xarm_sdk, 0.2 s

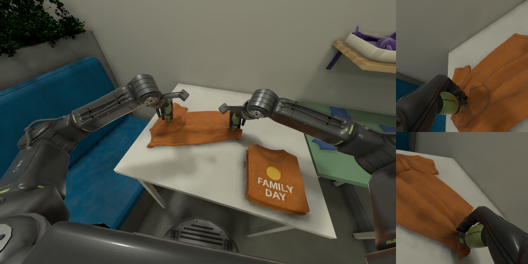R 519 -81 67, -3 0 -100, 97 23 -3, 0, tips 17 40 125, 21 54 126, 6 51 127, -12 47 122, -28 49 109. L 502 198 97, -3 0 -100, -99 -11 3, 0, tips 14 -41 125, 21 -53 126, 3 -50 127, -13 -47 122, -28 -49 109. Base. Head 9 49. Camera 100 12 492, 65 10 -75, 15 -99 0
right.set_servo_cartesian([519.2, -81.2, 66.7, -178.2, -0.6, 103.0])
right.set_gripper_position(0)
right.move_thumb(16.6, 39.6, 125.1)
right.move_index(20.8, 53.8, 126.3)
right.move_middle(6.2, 51.3, 126.9)
right.move_ring(-12.4, 46.7, 122.0)
right.move_little(-27.8, 49.2, 108.8)
left.set_servo_cartesian([502.0, 198.3, 96.6, 178.4, -0.1, -83.5])
left.set_gripper_position(0)
left.move_thumb(14.4, -40.6, 125.5)
left.move_index(20.8, -53.4, 126.5)
left.move_middle(3.4, -50.3, 126.8)
left.move_ring(-12.7, -46.8, 121.7)
left.move_little(-27.8, -48.9, 109.2)
base.move(0.0, 0.0, 0.0)
head.move(8.5, 48.8)

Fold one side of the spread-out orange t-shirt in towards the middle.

right.set_servo_cartesian([512.4, -82.9, 73.6, -176.7, -0.8, 103.5])
right.set_gripper_position(2)
right.move_thumb(20.3, 77.6, 104.5)
right.move_index(19.0, 31.6, 116.0)
right.move_middle(4.9, 37.6, 119.1)
right.move_ring(-12.4, 46.6, 122.0)
right.move_little(-27.7, 49.2, 108.9)
left.set_servo_cartesian([489.8, 196.3, 112.3, 176.6, -0.2, -83.0])
left.move_thumb(19.9, -80.1, 104.0)
left.move_index(19.1, -29.8, 115.4)
left.move_middle(4.7, -37.0, 119.6)
left.move_ring(-12.7, -47.3, 121.6)
left.move_little(-27.7, -48.8, 109.2)
base.move(0.0, -0.3, 0.0)
head.move(8.6, 48.8)
